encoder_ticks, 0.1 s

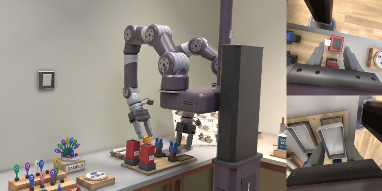R joints -21 53 43 116 -14 -37 -60, 218 -93 76, 1 16 -99, -100 -5 -2, 54. L joints -5 39 35 108 5 28 0, 240 164 169, -49 0 -87, 0 100 0, 53. Torso joints 858. Base. Camera -815 1225 509, 71 -70 -10, -70 -71 2
1806,2655,2537,3368,1891,1626,1361,54,1991,2487,2448,3274,2109,2362,2045,53,858,0,0,2048

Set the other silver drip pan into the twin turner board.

1827,2706,2543,3322,1864,1612,1389,52,1991,2488,2449,3274,2109,2362,2045,53,858,0,0,2048
